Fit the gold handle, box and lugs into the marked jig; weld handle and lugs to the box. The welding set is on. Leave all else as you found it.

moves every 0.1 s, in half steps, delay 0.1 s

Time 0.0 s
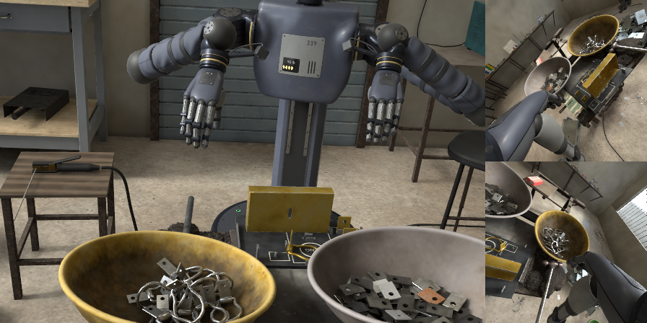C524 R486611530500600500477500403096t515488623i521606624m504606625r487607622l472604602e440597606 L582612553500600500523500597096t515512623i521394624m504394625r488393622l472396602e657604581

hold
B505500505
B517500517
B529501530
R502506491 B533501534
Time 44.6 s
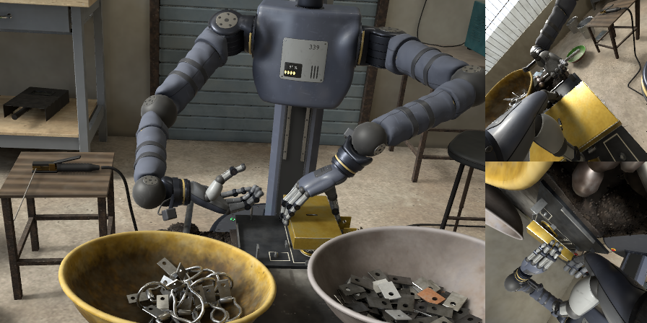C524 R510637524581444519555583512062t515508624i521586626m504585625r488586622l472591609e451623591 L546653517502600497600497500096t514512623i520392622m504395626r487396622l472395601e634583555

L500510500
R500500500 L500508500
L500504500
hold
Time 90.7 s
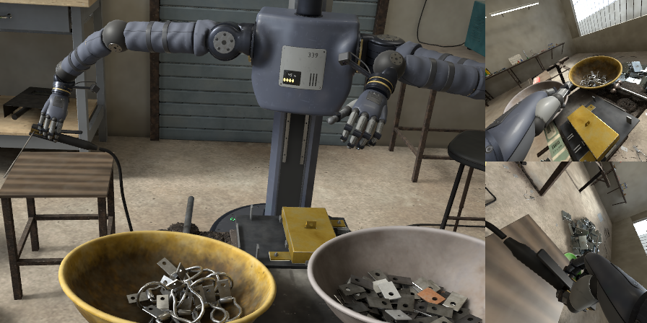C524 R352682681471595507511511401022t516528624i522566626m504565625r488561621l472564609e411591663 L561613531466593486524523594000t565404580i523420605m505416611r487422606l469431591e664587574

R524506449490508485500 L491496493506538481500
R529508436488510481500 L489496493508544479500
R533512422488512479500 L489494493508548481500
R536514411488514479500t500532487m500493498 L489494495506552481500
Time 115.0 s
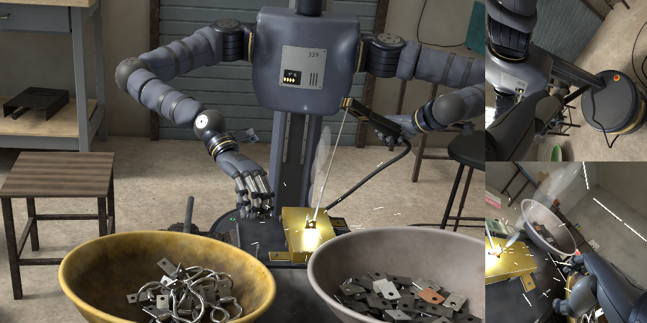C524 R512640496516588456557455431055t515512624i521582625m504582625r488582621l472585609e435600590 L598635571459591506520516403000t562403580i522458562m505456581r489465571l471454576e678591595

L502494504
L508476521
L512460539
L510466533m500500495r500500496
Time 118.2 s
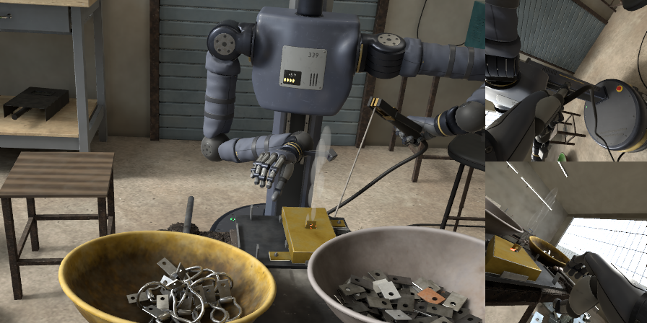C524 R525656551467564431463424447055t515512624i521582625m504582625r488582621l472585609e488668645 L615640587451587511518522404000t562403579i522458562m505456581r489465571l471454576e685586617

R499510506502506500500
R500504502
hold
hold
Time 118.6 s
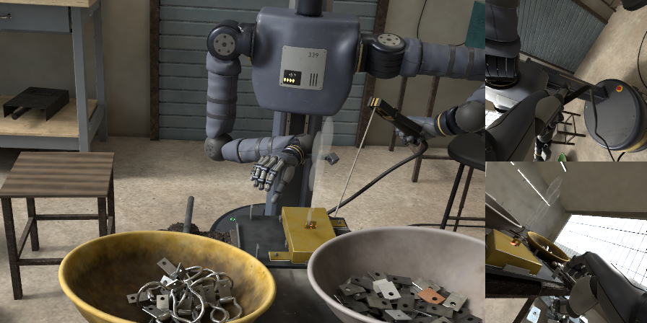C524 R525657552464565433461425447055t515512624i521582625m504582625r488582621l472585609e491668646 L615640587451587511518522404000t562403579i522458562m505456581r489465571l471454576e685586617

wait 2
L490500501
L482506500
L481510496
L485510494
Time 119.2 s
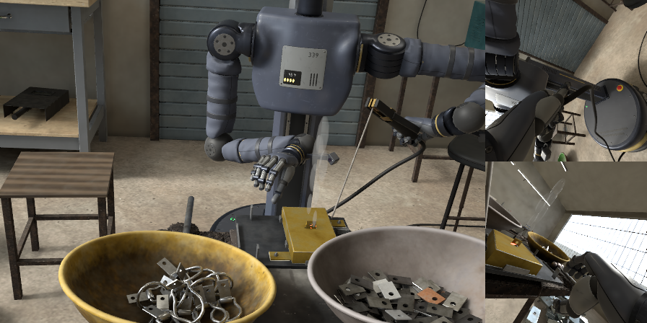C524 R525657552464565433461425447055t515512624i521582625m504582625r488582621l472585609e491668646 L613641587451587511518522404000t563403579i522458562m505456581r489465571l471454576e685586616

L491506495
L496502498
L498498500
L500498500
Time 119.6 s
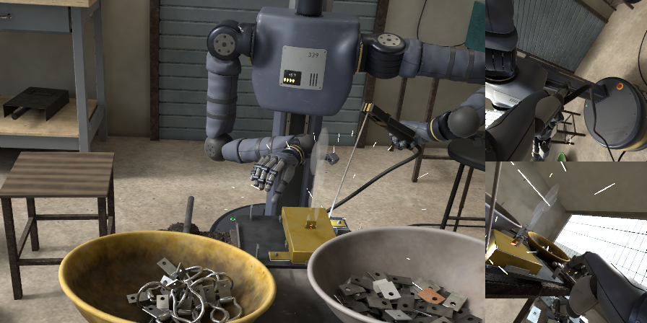C524 R525657552464565433461425447055t515512624i521582625m504582625r488582621l472585609e491668646 L611643586451587511518522404000t563403579i522458562m505456580r489465571l471454576e684588613

L500498500
L500498500
L500498500
L500498500
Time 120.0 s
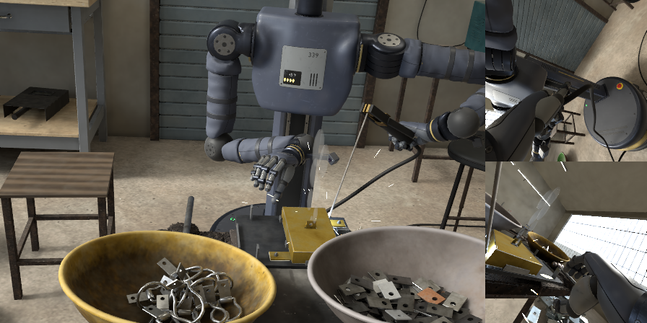C524 R525657552464565433461425447055t515512624i521582625m504582625r488582621l472585609e491668646 L610643586451587511518522404000t563403579i522458562m505456580r489465571l471454576e684588613

L498498500
L498498500
L500500500
hold
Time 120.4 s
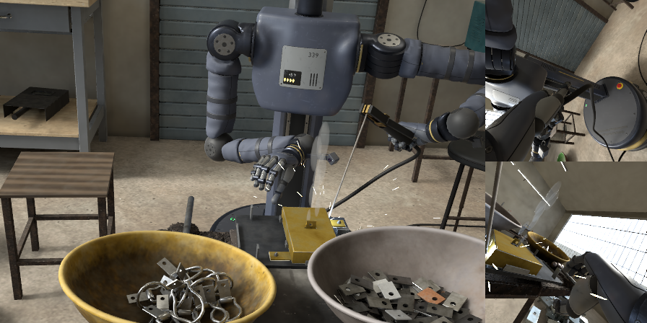C524 R525657552464565433461425447055t515512624i521582625m504582625r488582621l472585609e491668646 L610644586451587511518522404000t563403579i522458562m505456580r489465571l471454576e684588612

L500498500
L498498500
hold
L500498500
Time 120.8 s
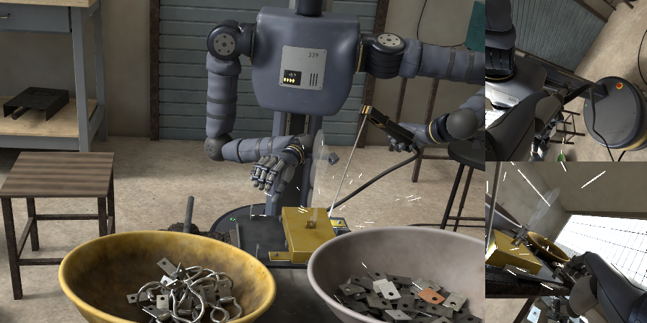C524 R525657552464565433461425447055t515512624i521582625m504582625r488582621l472585609e491668646 L610644586451587511518522404000t563403579i522458562m505456580r489465571l471454576e684588612

L500498498
hold
L500498500
L500500500
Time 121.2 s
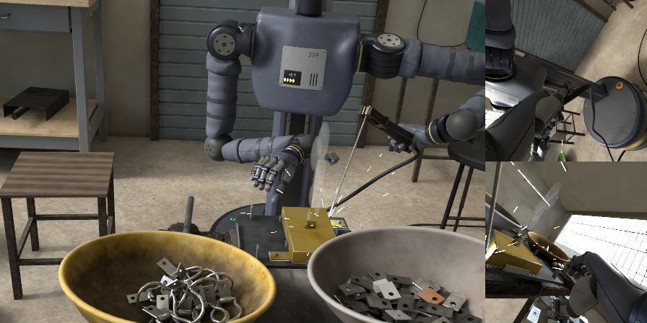C524 R525657552464565433461425447055t515512624i521582625m504582625r488582621l472585609e491668646 L610645586451587511518522404000t563403579i522458562m505456580r489465571l471454576e684588612

hold
L498498500502502502500
hold
L500498500m500500495
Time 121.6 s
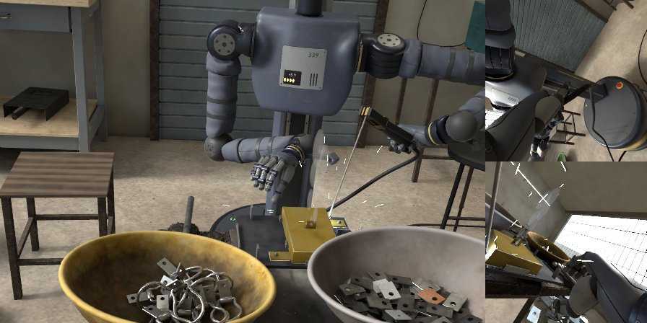C524 R525657552464565433461425447055t515512624i521582625m504582625r488582621l472585609e491668646 L610645586451586512518523404000t563403579i522458562m505456580r489465570l471454576e684588611

L500500500500502500500l500501498
hold
L500498500
L500498500
hold
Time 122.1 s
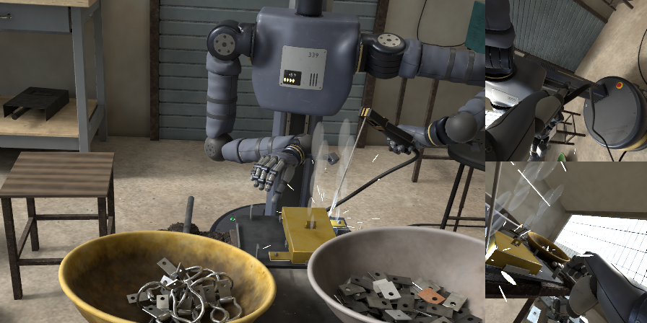C524 R525657552464565433461425447055t515512624i521582625m504582625r488582621l472585609e491668646 L609646585451586512517523404000t563403579i522458562m505456580r489466570l471454576e684589611

L500500500
hold
L498498500
L498498500
hold
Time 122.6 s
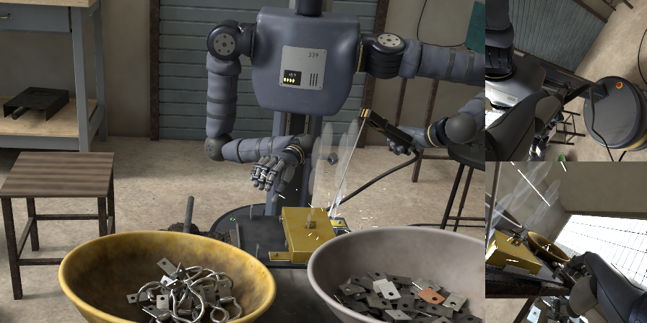C524 R525657552464565433461425447055t515512624i521582625m504582625r488582621l472585609e491668646 L609646585451586512517523404000t563403579i522458562m505456580r489466570l471454576e684589610

L500500500
hold
hold
L498498500
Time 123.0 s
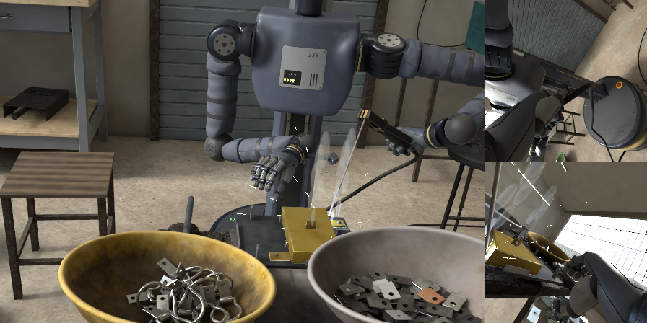C524 R525657552464565433461425447055t515512624i521582625m504582625r488582621l472585609e491668646 L609647585451586512517523404000t563403579i522458562m505456580r489466570l471454576e684589610

hold
L500500500
L500500500
hold
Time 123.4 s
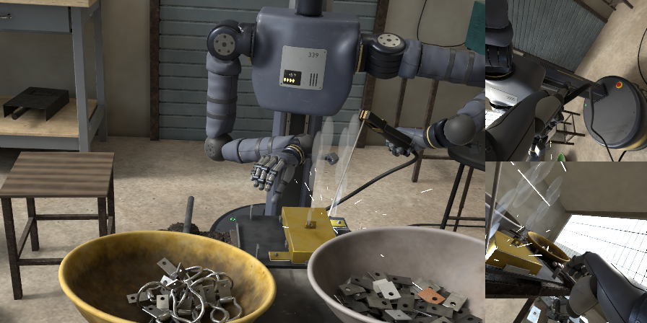C524 R525657552464565433461425447055t515512624i521582625m504582625r488582621l472585609e491668646 L609647585451586512517523404000t563403579i522458562m505456580r489466570l471454576e684589610

L498498500
hold
L500500500
hold
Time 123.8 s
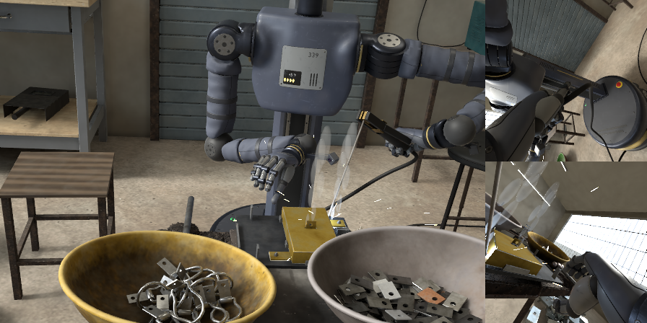C524 R525657552464565433461425447055t515512624i521582625m504582625r488582621l472585609e491668646 L609647585451586512517523404000t563403579i522458562m505456580r489466570l471455576e683589609

L500500498
hold
L498498500
hold
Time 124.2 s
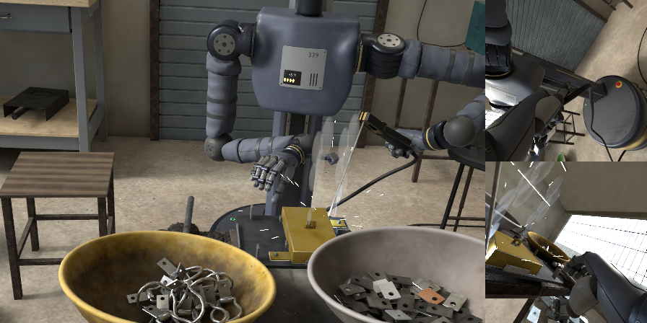C524 R525657552464565433461425447055t515512624i521582625m504582625r488582621l472585609e491668646 L608648585451586512517523404000t563403579i522458562m505456580r489466570l471455576e683590609

L500498500
L500500500
hold
L498498500
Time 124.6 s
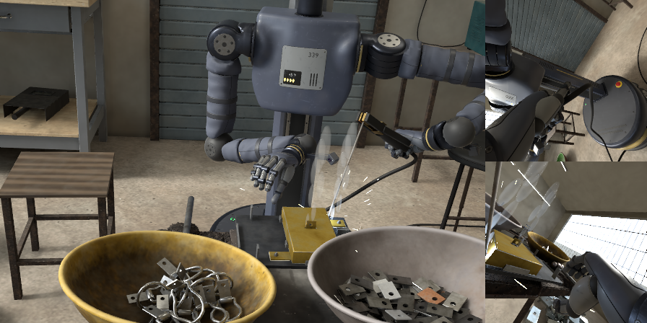C524 R525657552464565433461425447055t515512624i521582625m504582625r488582621l472585609e491668646 L608648585451586512517523404000t563403579i522458562m505456580r489466570l471455576e683590609

L498498500
L500500500
L500500500
hold
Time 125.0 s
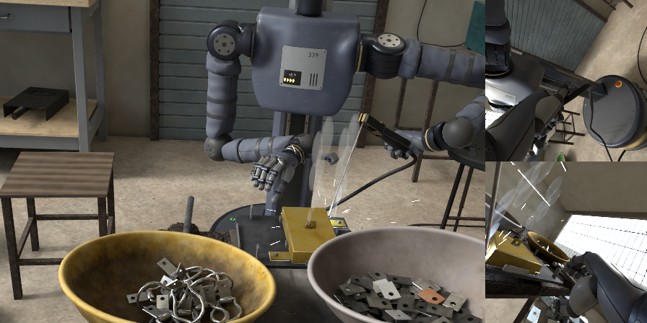C524 R525657552464565433461425447055t515512624i521582625m504582625r488582621l472585609e491668646 L608649584451586512518523404000t563403579i522458562m505456580r489466570l471455576e683590609

L498498500
hold
L500500498
hold
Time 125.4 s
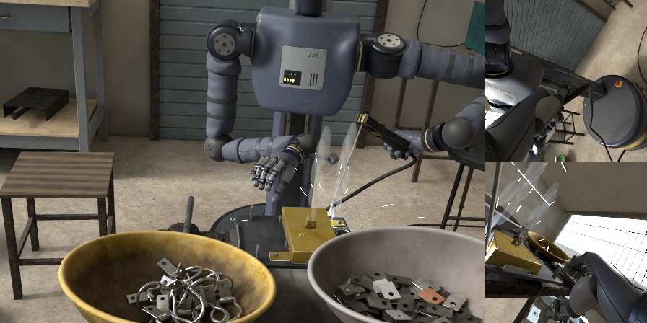C524 R525657552464565433461425447055t515512624i521582625m504582625r488582621l472585609e491668646 L608649584451586512518523404000t563403579i522458561m505456580r489466570l471455576e683590608

hold
L500494504
L512476515
L525460523
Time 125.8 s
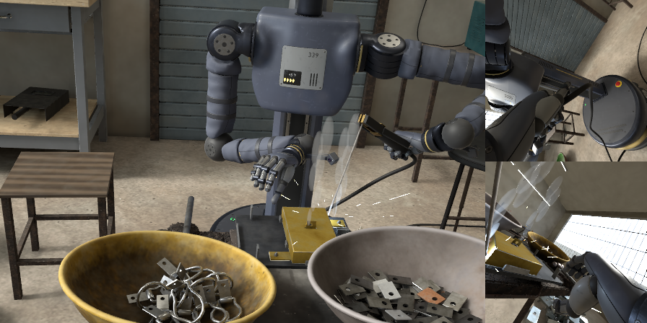C524 R525657552464565433461425447055t515512624i521582625m504582625r488582621l472585609e491668646 L608649585451586512517523404000t563403579i522458562m505456580r489466570l471454576e683590608

L520468520
hold
hold
L502496500
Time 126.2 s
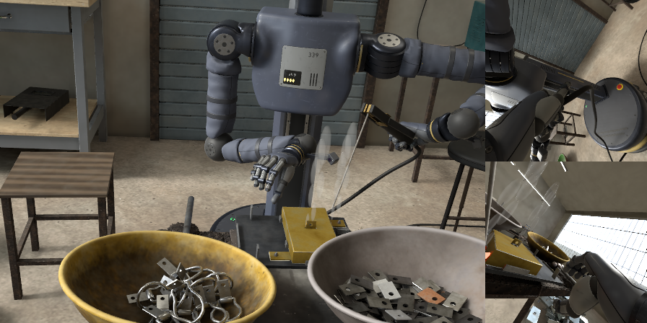C524 R525657552464565433461425447055t515512624i521582625m504582625r488582621l472585609e491668646 L611644588451586511517523404000t563403579i522458562m505456580r489466570l471454576e685587614

hold
R498498500 L500492500
R491494495500498502500 L492482501502498498500
R485490490499494506500 L482466502501496494500
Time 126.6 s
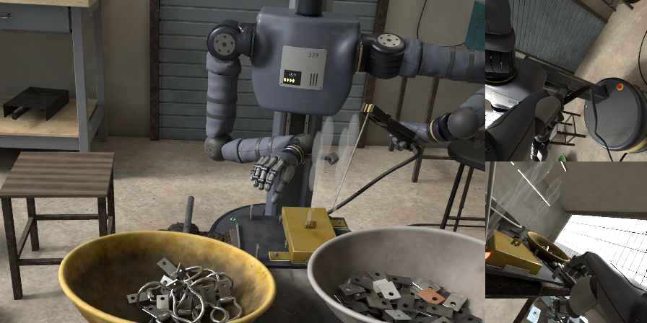C524 R525657552464565433461425447055t515512624i521582625m504582625r488582621l472585609e491668646 L611644588451586512518523404000t563403579i522458562m505456580r489466570l471455576e685587614

R474484483499488510500 L468444506503492490500
R463476476500484514500 L452424505505488487500
R452468465498480520500 L440418501506486485500
R443464458499476524500e408480470 L429420494506484485500
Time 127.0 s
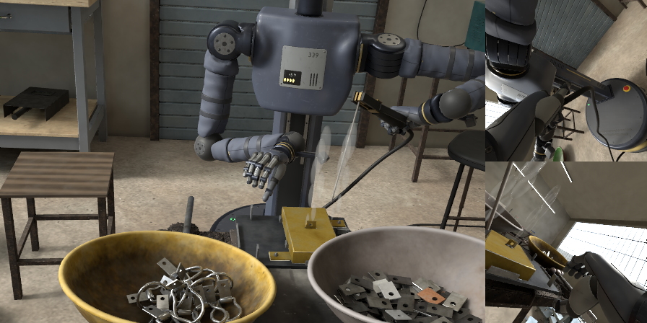C524 R519653547465562430473421444055t515512624i521582625m504582625r488582621l472585609e483668644 L603632588457590509527523406000t563403579i522458562m505456580r489466570l471455576e684587612

R438462451499474526500e399472465 L418430485508482485500e473500419
R437462445501474526500e399462463 L409442478508482483500
R439464439503474526500e405454460 L404454469508482483500
R440468436505476524500e409448460 L401460465506482485500
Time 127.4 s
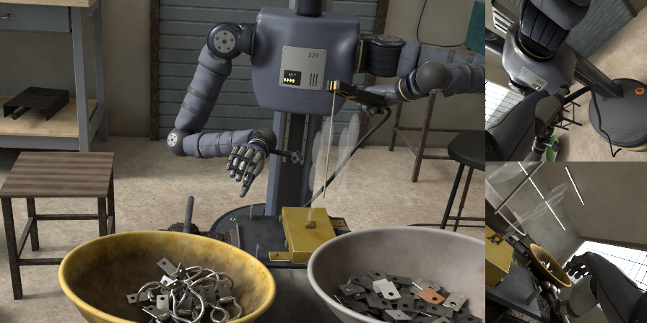C524 R506645536467555423500419441055t515512624i521582625m504582625r488582621l472585609e463662637 L586619585468594509542522412000t562403579i522458562m505456580r489466570l471454576e678587596

R442474434509478523500e415442457 L399466461506482485500
R444478432513478525500 L399466461506482485500
R446484436517480524500 L399468457506482485500
R447490444519482524500 L398470455506482485500
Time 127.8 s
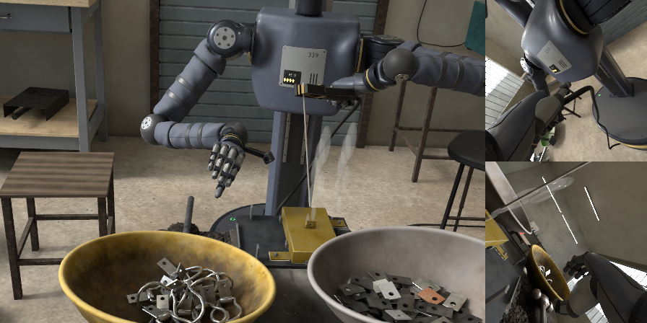C524 R494640521470556423524426437055t515512624i521582625m504582625r488582621l472585609e444650628 L565613576479597509556520420000t562403579i522458562m505456580r489466570l471455576e663585573

R449496458521486524500 L398474455507482487500e406466434
R451502473521488524500 L400478455505482487500
R456502487521492522500 L400486453504482485500
R465504496516494518500 L400498455504482485500
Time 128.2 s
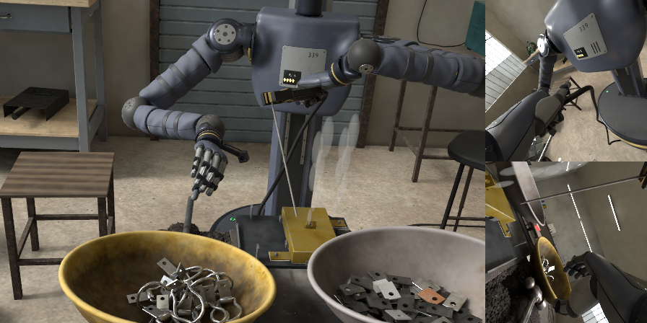C524 R482639513467561428543442430055t515512624i521582625m504582625r488582621l472585609e432636622 L544610567489599511568515428000t562403579i522458562m505456580r489466570l471454576e642578558

R476504503512496513500 L406514456505482487500e404484469
R485502506509498509500 L415524461505482487500
R493500505 L436526469503486492500
L459524476502490496500
